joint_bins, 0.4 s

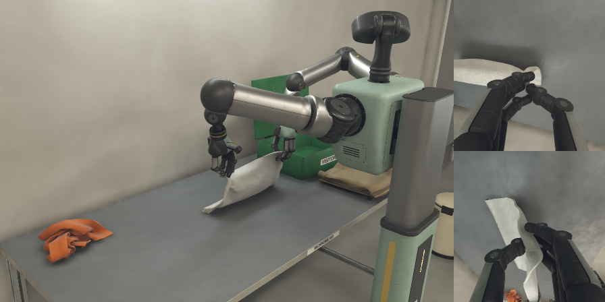R joints 108 26 -110 114 -64 10 -2, 465 -53 166, 1 15 -99, -100 1 -1, 0, tips 0 -5 143, 23 1 144, 0 13 148, -23 2 144. L joints 122 60 -124 117 -67 17 57, 468 280 190, 1 -21 -98, -1 98 -21, 0, tips 0 3 142, 23 -1 143, 0 -14 148, -23 0 143. Torso joints 747. Base. Camera -591 1358 814, 66 -68 -34, -71 -70 2

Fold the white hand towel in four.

119 130 126 145 131 111 140 0 128 128 128 128 128 128 128 128 128 128 128 128 121 140 125 146 132 113 132 0 128 128 128 128 128 128 128 128 128 128 128 128 128 128 128 128
